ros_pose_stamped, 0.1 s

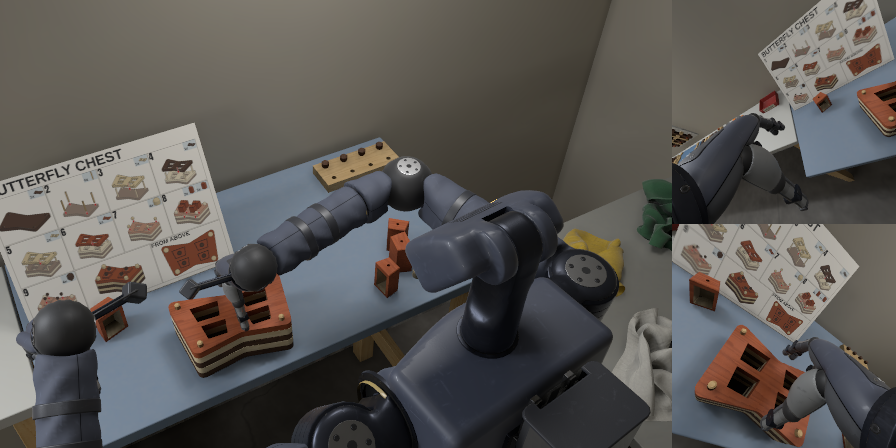R 489 158 112, 0 0 -100, 98 -20 0, 96, tips 15 -10 124, 24 103 125, 6 104 125, -10 40 66, -21 39 59. L 421 451 252, 1 0 -100, -100 -10 -1, 96, tips 15 13 123, 24 -105 124, 6 -106 126, -10 -40 66, -21 -39 59. Base. Camera -297 500 1147, 57 -42 -71, -58 -81 1
right_pose: {position: {x: 0.4885, y: 0.1579, z: 0.1118}, orientation: {x: 0.775, y: 0.632, z: 0.001, w: 0.000}}
right_gripper: {position: 0.0960}
right_thumb: {thumb_x: 0.0149, thumb_y: -0.0096, thumb_z: 0.1235}
right_index: {index_x: 0.0239, index_y: 0.1028, index_z: 0.1246}
right_middle: {middle_x: 0.0064, middle_y: 0.1040, middle_z: 0.1252}
right_ring: {ring_x: -0.0100, ring_y: 0.0404, ring_z: 0.0660}
right_little: {little_x: -0.0212, little_y: 0.0394, little_z: 0.0595}
left_pose: {position: {x: 0.4205, y: 0.4510, z: 0.2516}, orientation: {x: -0.740, y: 0.672, z: -0.002, w: 0.002}}
left_gripper: {position: 0.0960}
left_thumb: {thumb_x: 0.0148, thumb_y: 0.0128, thumb_z: 0.1227}
left_index: {index_x: 0.0238, index_y: -0.1055, index_z: 0.1244}
left_middle: {middle_x: 0.0065, middle_y: -0.1060, middle_z: 0.1255}
left_ring: {ring_x: -0.0097, ring_y: -0.0401, ring_z: 0.0663}
left_little: {little_x: -0.0214, little_y: -0.0390, little_z: 0.0591}
base: {forward: 0.0000, left: 0.0000, turn_left: 0.000}

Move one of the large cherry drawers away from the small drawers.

right_pose: {position: {x: 0.4865, y: 0.1293, z: 0.1277}, orientation: {x: 0.735, y: 0.679, z: 0.001, w: 0.000}}
right_gripper: {position: 0.0704}
right_thumb: {thumb_x: 0.0148, thumb_y: 0.0046, thumb_z: 0.1248}
right_index: {index_x: 0.0239, index_y: 0.0878, index_z: 0.1256}
right_middle: {middle_x: 0.0064, middle_y: 0.0921, middle_z: 0.1252}
right_ring: {ring_x: -0.0101, ring_y: 0.0404, ring_z: 0.0661}
right_little: {little_x: -0.0208, little_y: 0.0394, little_z: 0.0595}
left_pose: {position: {x: 0.4204, y: 0.4501, z: 0.2521}, orientation: {x: -0.740, y: 0.672, z: -0.002, w: 0.002}}
left_thumb: {thumb_x: 0.0150, thumb_y: 0.0124, thumb_z: 0.1224}
left_index: {index_x: 0.0239, index_y: -0.1051, index_z: 0.1249}
left_middle: {middle_x: 0.0064, middle_y: -0.1062, middle_z: 0.1255}
left_ring: {ring_x: -0.0098, ring_y: -0.0404, ring_z: 0.0658}
left_little: {little_x: -0.0212, little_y: -0.0390, little_z: 0.0592}
